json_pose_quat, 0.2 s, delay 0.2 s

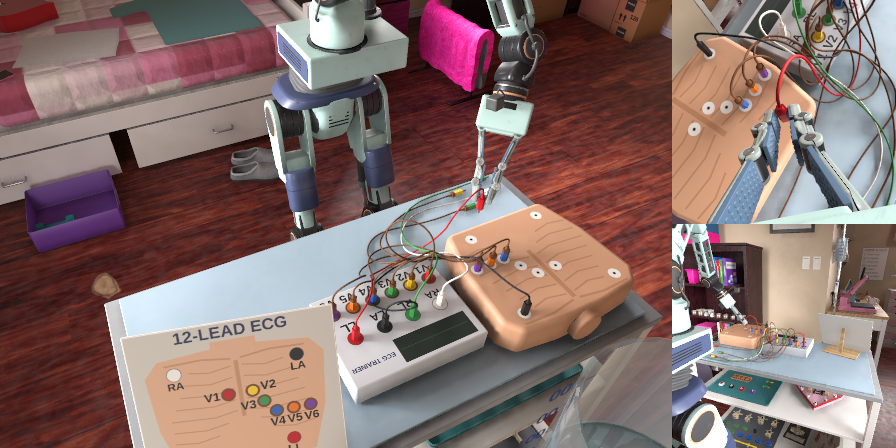R 564 64 183, 39 -42 -82, -72 -69 1, 13. Base. Camera 1157 -542 860, -65 31 -69, 43 90 0
{"arm": {"position": [0.564, 0.064, 0.183], "rotation": [0.123, 0.877, -0.374, 0.275], "gripper": 0.013}, "base": [0.000, 0.000, 0.000]}

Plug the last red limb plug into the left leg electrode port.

{"arm": {"position": [0.576, 0.049, 0.144], "rotation": [0.130, 0.874, -0.359, 0.300], "gripper": 0.000}}
